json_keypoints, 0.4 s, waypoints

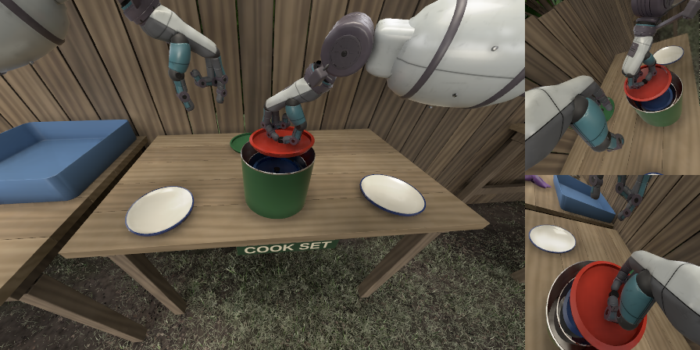R 708 -87 197, -1 0 -100, 70 72 -1, 6, tips 24 37 133, 27 71 136, 9 56 79. L 723 105 310, 0 1 -100, -64 77 0, 40, tips 21 -16 153, 22 -99 155, 9 -54 93. Base. Head -4 39. Camera 264 -6 437, 77 -5 -63, -7 -100 0
{"right": {"points": [708.8, -86.4, 316.6, 698.9, -95.9, 196.7, 717.1, -77.3, 196.6], "thumb": [24.4, 37.2, 133.0], "index": [26.9, 71.3, 135.7], "middle": [8.9, 55.8, 78.6]}, "left": {"points": [722.5, 104.2, 430.0, 703.9, 128.1, 310.1, 742.2, 82.0, 310.0], "thumb": [21.3, -16.3, 152.8], "index": [21.5, -99.5, 154.8], "middle": [8.6, -53.8, 92.5]}, "base": [0.0, 0.0, 0.000], "head": [-0.066, 0.684]}

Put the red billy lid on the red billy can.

{"right": {"points": [692.3, -80.3, 297.7, 689.5, -86.4, 177.5, 703.4, -72.0, 178.1], "thumb": [25.4, 49.7, 128.0], "index": [29.9, 57.3, 126.8], "middle": [8.9, 55.9, 78.5]}, "left": {"points": [722.4, 104.4, 430.1, 703.8, 128.3, 310.2, 742.2, 82.1, 310.0], "thumb": [21.3, -16.4, 152.8], "middle": [8.6, -53.8, 92.6]}, "base": [-0.1, 0.0, 0.000]}
